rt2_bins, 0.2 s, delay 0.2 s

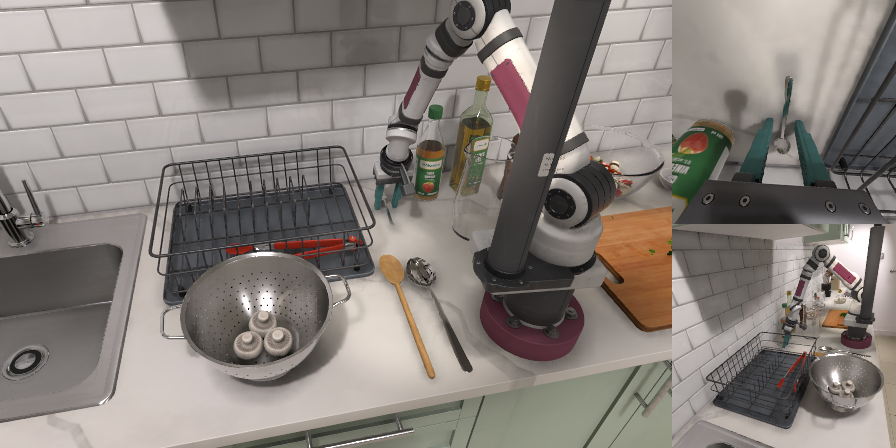R 369 200 926, 29 3 -96, -8 100 1, 31. Camera -530 392 1600, 78 -6 -63, -9 -100 -1

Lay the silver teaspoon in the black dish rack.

0 128 128 128 128 128 128 255
